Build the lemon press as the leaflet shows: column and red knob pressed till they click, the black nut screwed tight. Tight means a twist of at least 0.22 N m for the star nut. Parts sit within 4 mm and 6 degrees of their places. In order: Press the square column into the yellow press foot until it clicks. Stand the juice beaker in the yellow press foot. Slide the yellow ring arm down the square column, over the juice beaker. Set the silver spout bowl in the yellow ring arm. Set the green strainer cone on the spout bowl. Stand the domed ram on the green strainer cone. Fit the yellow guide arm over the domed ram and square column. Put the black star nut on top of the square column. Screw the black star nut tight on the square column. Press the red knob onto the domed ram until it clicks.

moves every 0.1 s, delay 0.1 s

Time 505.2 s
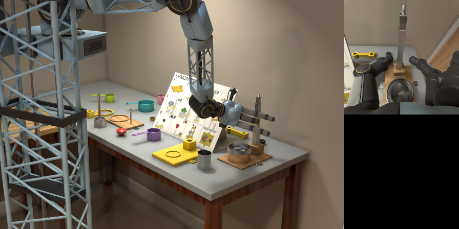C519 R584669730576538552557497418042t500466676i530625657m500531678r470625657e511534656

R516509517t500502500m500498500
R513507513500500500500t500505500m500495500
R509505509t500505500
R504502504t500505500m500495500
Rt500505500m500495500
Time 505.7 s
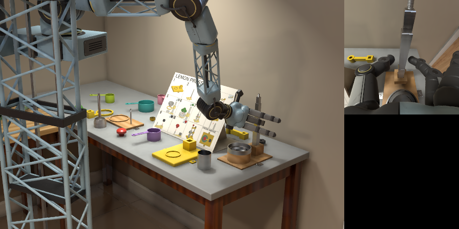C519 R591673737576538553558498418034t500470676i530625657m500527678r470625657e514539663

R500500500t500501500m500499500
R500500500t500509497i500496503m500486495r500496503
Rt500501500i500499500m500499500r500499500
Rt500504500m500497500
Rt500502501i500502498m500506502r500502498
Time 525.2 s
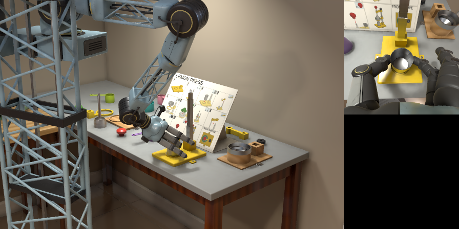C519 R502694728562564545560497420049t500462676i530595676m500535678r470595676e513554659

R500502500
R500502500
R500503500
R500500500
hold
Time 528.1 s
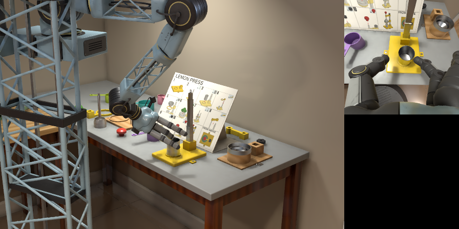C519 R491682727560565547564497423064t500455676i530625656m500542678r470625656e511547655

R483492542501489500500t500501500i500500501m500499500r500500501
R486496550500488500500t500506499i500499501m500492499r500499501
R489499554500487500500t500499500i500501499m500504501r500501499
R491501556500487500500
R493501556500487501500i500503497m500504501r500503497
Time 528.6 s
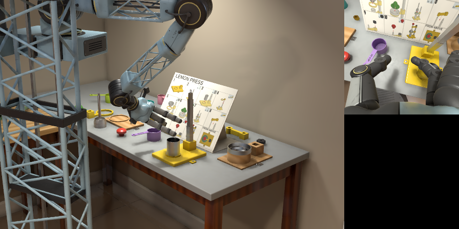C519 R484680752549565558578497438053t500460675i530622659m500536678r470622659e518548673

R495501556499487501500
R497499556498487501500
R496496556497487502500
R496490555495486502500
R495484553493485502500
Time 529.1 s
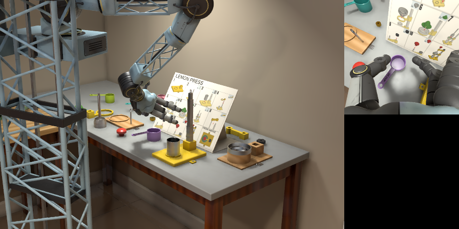C519 R482678785531569566592496461057t500459675i530622659m500539678r470622659e524539708

R489478550492485503500
R481474546492485503500
R474472542492486502500
R469474539493487501500
R465477538494487500500
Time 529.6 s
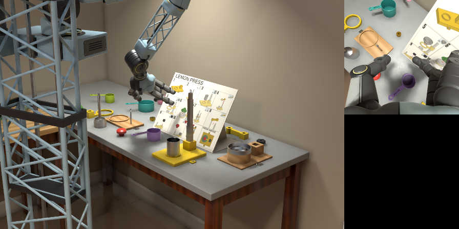C519 R471666810511578561599496487057t500459675i530622659m500539678r470622659e514511740

R464481539495487500500
R465484542495486500500
R466486544496487500500
R467488544496487500500
R465490543496487500500
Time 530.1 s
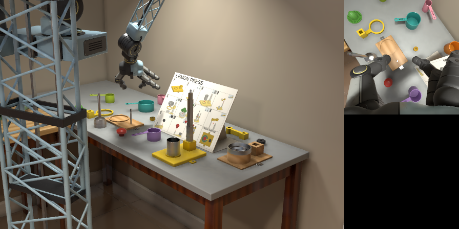C519 R454658830499583556600496509057t500459675i530622659m500539678r470622659e501498762

R463493542496487499500
R460497539496486499500
R456502534496486499500
R453505529497486498500
R451509526497486498500
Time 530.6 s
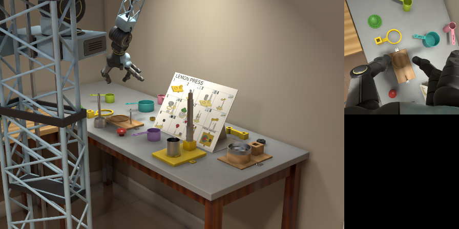C519 R433657851487587548594496534057t500459675i530622659m500539678r470622659e480491785

R451514524497486498500
R453520522497487499500
R456527519498488499500
R461534516498489498500
R467539513499491498500
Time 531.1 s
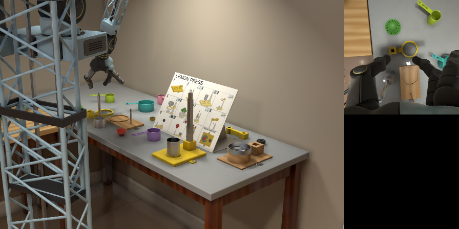C519 R408668863479590539583496556057t500459675i530622659m500539678r470622659e460497806

R475541509499493499500
R486539505500496500500
R493532502500498500500
R498524500
R499515500
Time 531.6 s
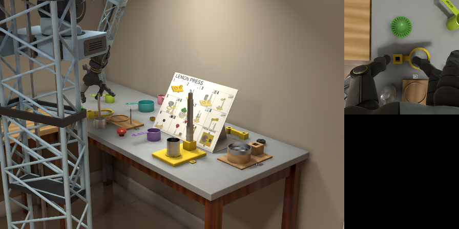C519 R398689866476591535577496564057t500459675i530622659m500539678r470622659e451518820

R500507500
hold
hold
hold
hold
R500507498499500499500
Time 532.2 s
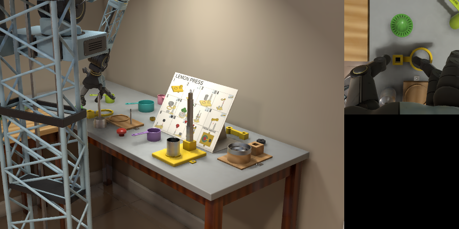C519 R398691866476591535577495563057t500459675i530622659m500539678r470622659e452520820

R498515496
R497523495498499498500
R498526495498499498500t500501501i500503498m500498500r500502498
R498523496t500504501m500495500
R499517497
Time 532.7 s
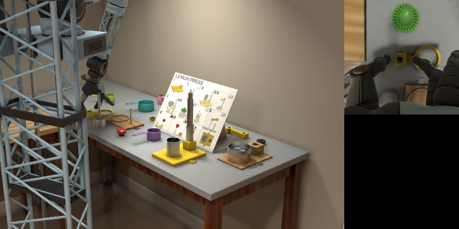C519 R397702864478592532576495564055t500459676i530623658m500538678r470621660e448529824

R500509498t500505500m500495500r500503497
Rt500502500m500499500
Rt500511497i500498502m500483496r500502498
Rt500502500i500501500m500498500r500504496
Rt500504500m500497500r500504496
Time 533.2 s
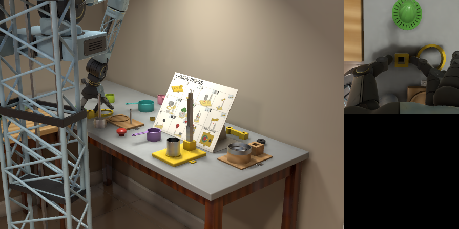C519 R397704864478592532576495564038t500466675i530624657m500528677r470620661e448531824

Rt500504501m500504502
Rt500509501m500502501
Rt500511500m500501500
Rt500508497i500499500m500485495r500504497
Rt500522490i500497503m500461483r500501499
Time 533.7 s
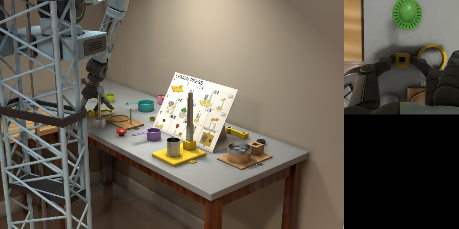C519 R397704864478592532576495564033t500474676i530624658m500531678r470620661e448531824

Rt500534481i500493505m500442466r500497503
Rt500537479i500492506m500442463r500492506
Rt500539479i500492506m500441463r500492506
Ri500492505r500492506
Ri500492505r500492505
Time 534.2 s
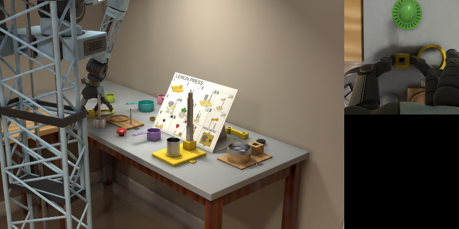C519 R397704864478592533576495564028t500475674i530612667m500527677r470613666e448531824

Ri500492505r500492505
R500498500i500492505r500492505
R500491500i500492505r500492505
R500482502499499500500i500493504r500492504
R501473508500496500500
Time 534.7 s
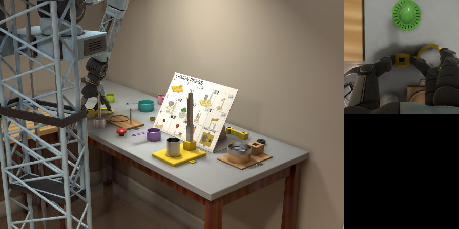C519 R397701864478592532576496565028t500475674i530601674m500527677r470601674e447527824

R501465515500492500500
R503460524500487500500i500498501m500441462r500496502
R504456531500483500500
R507456533500479500500
R510457531500476500500
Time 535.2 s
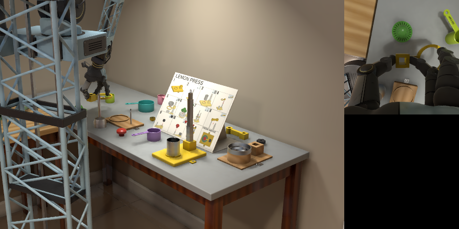C519 R398682875472592527561495579028t500475674i530598675m500527677r470596676e447513820

R513461523500475500500
R516466514500475501500
R520471502500476501500
R525475490500477501500
R529479477500477500500
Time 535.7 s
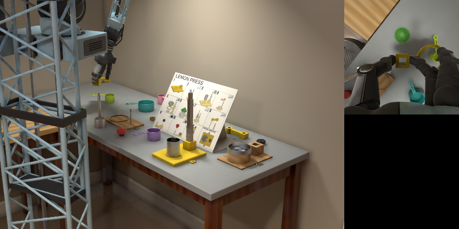C519 R408662881463592510515496599028t500475674i530598676m500527677r470595677e460505810

R533483466500477500500
R534486459500478501500
R534490455499479501500
R533492453499481500500
R532493453499482500500
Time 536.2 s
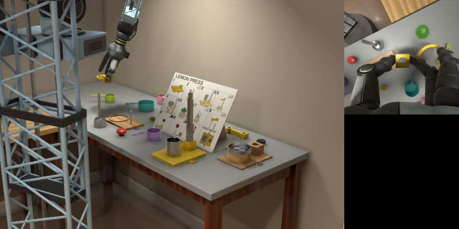C519 R426656859462592495476496597028t500475674i530598676m500527677r470595677e476500796

R532493453500482500500e526493471
R533494453500481501500e524493471
R534492454499479500500e520492473
R534490456499478500500e516490474
R534488459499477500500
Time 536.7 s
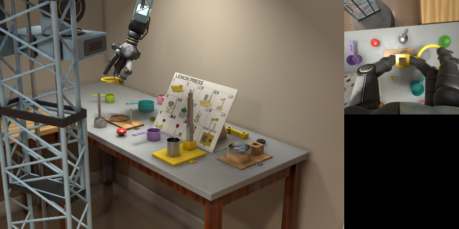C519 R441652837466593483445496584028t500475674i530597676m500527677r470595677e485496783

R536487461499476500500
R536486461499475500500
R535487460499475500500
R535488458499476500500
R535489457500477500500e506484473
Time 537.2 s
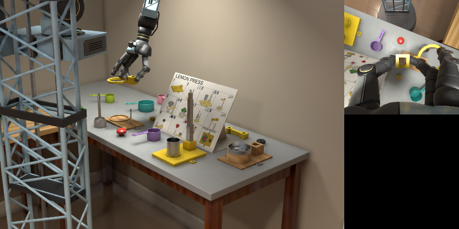C519 R460645815477592469414496551028t500475674i530597676m500527677r470595677e491488770

R535489456500477500500e505484472
R535488456500478499500e503483472
R536488457499478499500
R536488458499477500500
R537488458499477500500
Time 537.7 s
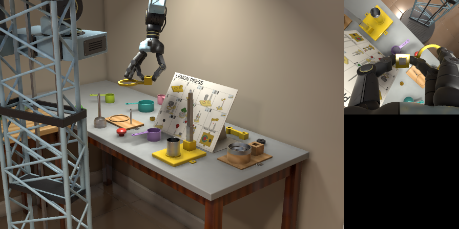C519 R482638789494592462400497507028t500475674i530597676m500527677r470595677e493477751

R537488458500477499500
R536488458500477499500e496481468
R536488457500476500500
R536489458500477500500
R534489460500478499500
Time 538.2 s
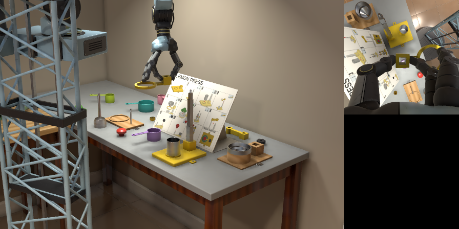C519 R500632768509593463405497468028t500475674i530597676m500527677r470595677e491469737

R528491465500480499500
R523493471500484500500e494489476
R517495478499488500500e496493481
R512496486500492499500
R505497493500496499500
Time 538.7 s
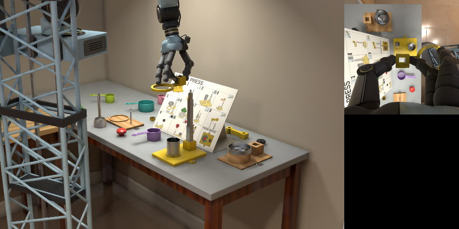C519 R513628752521592468420498440028t500475674i530597676m500527677r470595677e486461722

hold
hold
hold
hold
hold
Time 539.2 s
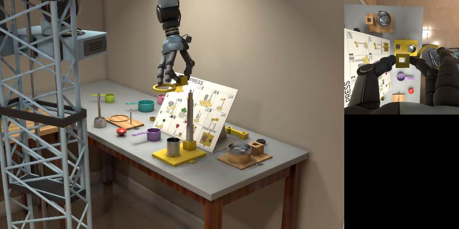C519 R513628751522592468420498439028t500475674i530597676m500527677r470595677e486460722

hold
R506500496499500501500
R512500492
R518502488499499502500
R521504486
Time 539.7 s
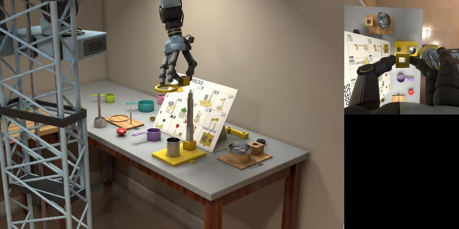C519 R518628748521592467421496439028t500475674i530597676m500527677r470595677e487461720

R517506489
R510507493
R504505498
hold
hold
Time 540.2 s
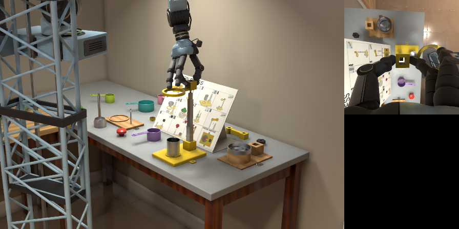C519 R523631744520592467421496439028t500475674i530597676m500527677r470595677e490464718

hold
R500499499
hold
R500501500
R499503501
R500504501e506505498
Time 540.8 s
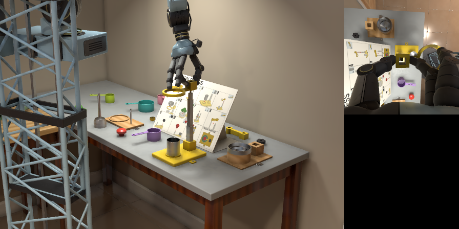C519 R523632744520592467421496439028t500475674i530597676m500527677r470595677e490464718

R500505500e506506498
R500505499
R499505500t500537480i500499500m500440461
R499505501
R500506500
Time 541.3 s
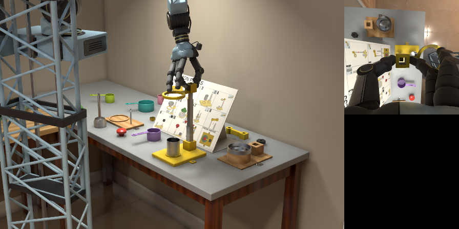C519 R523635744520592467421496439028t500475674i530597676m500527677r470595677e492466718

R500506500i500498501
R500505500
R500504500
R500505500
R500505500
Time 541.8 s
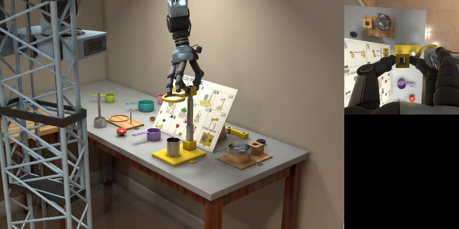C519 R523638744520592467421496439028t500475674i530595677m500527677r470595677e494469719

R500505500
R500505500
R500505500
R500505500
R500505500
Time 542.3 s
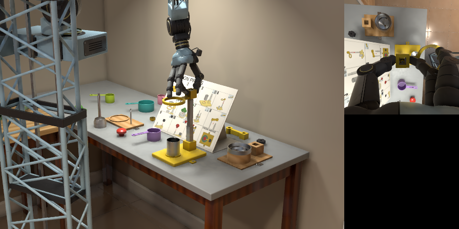C519 R523641744520592467421496439028t500475674i530594677m500527677r470595677e496471720

R499504500
R500503500
R500502500
R499499500
hold
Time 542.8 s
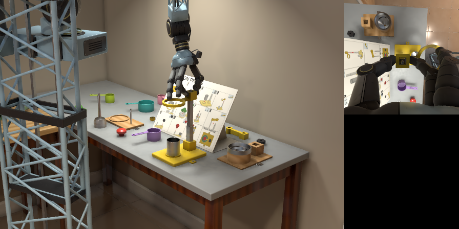C519 R523642744520592467421496439028t500475674i530594677m500527677r470595677e497472721

R500500500
hold
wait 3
R500498500
R500497500
hold
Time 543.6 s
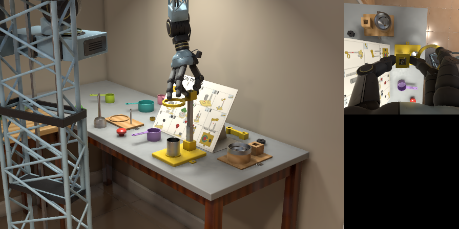C519 R523642744520592467421496439028t500475674i530594677m500527677r470595677e497472721

hold
R501499499
hold
hold
R501499498
hold
R500499500
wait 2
